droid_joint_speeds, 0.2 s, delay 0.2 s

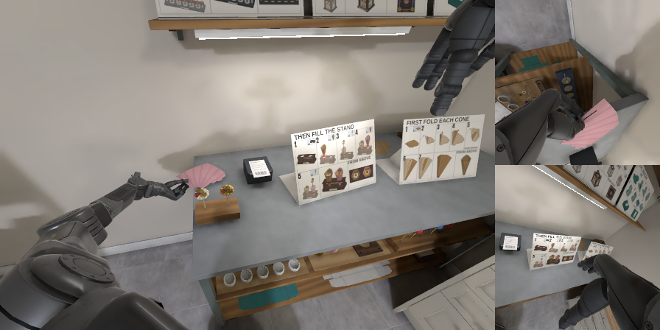R joints 126 24 -75 90 -91 104 -115, 432 -64 550, 0 0 -100, 100 0 0, 96, tips 15 -12 123, 21 106 124, 4 106 125, -13 107 122, -28 104 102. L joints 18 58 -26 41 135 -46 87, 489 598 5, 93 -37 0, 0 0 100, 0, tips 15 -42 124, 24 -53 125, 7 -53 125, -10 -40 60, -21 -39 55. Torso joints 388. Base. Head 28 40. Camera 67 43 640, 68 36 -64, 47 -88 0

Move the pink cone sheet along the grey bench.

[0.00, 0.00, 0.00, 0.00, 0.00, 0.00, 0.00, 0.00, 0.000, 0.000, 0.000, 0.000, 0.000, 0.000, 0.000, 0.000, 0.000, 0.000, 0.000, 0.000, 0.000, 0.000, 0.000, -0.29, 0.49, 0.08, 0.69, 0.06, 0.20, 0.48, 1.00, 0.000, 0.000, 0.000, 0.000, 0.000, 0.000, 0.000, 0.000, 0.000, 0.000, 0.000, 0.000, 0.000, 0.000, 0.000, 0.000, 0.000, 0.000, 0.00, 0.00, 0.00]
